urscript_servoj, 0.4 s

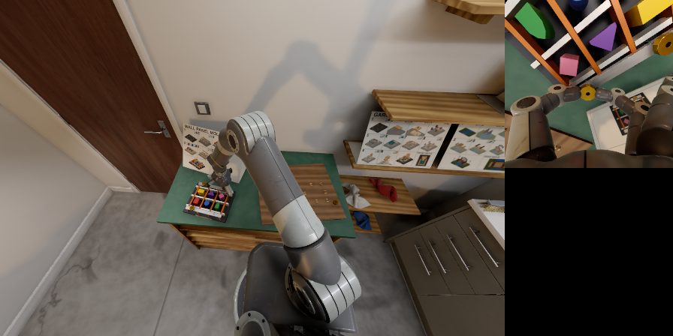R joints -35 55 6 94 -18 33 -6, 514 381 914, 3 4 -100, 72 69 5, 20, tips 0 -24 156, 30 126 156, 0 19 159, -30 127 155. Torso joints 930. Base. Camera 14 164 1792, 60 6 -79, 9 -100 0
servoj([-0.6137, 0.9644, 0.1068, 1.6321, -0.3129, 0.5831, -0.1024])
rq_move(221)
set_thumb([0.000, -0.024, 0.156])
set_index([0.030, 0.126, 0.156])
set_middle([0.000, 0.019, 0.159])
set_ring([-0.030, 0.127, 0.155])
set_torso([0.930])
set_base([0.000, 0.000, 0.0000])

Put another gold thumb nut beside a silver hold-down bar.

servoj([-0.6125, 0.9349, 0.1119, 1.6562, -0.3264, 0.5807, -0.1219])
rq_move(244)
set_thumb([0.000, -0.022, 0.155])
set_index([0.030, 0.127, 0.155])
set_middle([0.000, 0.014, 0.157])
set_ring([-0.030, 0.126, 0.156])
set_base([0.000, 0.000, 0.0004])
